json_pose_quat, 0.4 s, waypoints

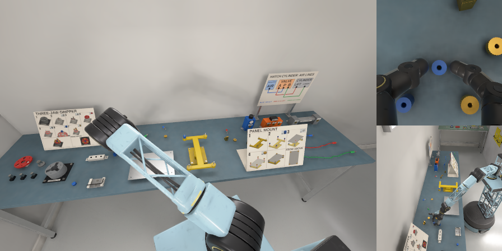R 918 366 24, 50 9 -86, 18 -98 0, 30, tips 0 -28 175, 30 122 160, 0 25 178, -30 123 159. Base. Camera 16 170 927, 68 -30 -67, -40 -92 0
{"arm": {"position": [0.918, 0.366, 0.024], "rotation": [0.024, -0.962, -0.085, -0.260], "gripper": 0.030, "thumb": [0.000, -0.028, 0.175], "index": [0.030, 0.122, 0.160], "middle": [0.000, 0.025, 0.178], "ring": [-0.030, 0.123, 0.159]}, "base": [0.000, 0.000, 0.000]}

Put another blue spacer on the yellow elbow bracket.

{"arm": {"position": [0.918, 0.365, 0.022], "rotation": [0.023, -0.962, -0.085, -0.259], "gripper": 0.024, "thumb": [0.000, -0.024, 0.175], "index": [0.030, 0.125, 0.157], "middle": [0.000, 0.020, 0.178], "ring": [-0.030, 0.124, 0.157]}}
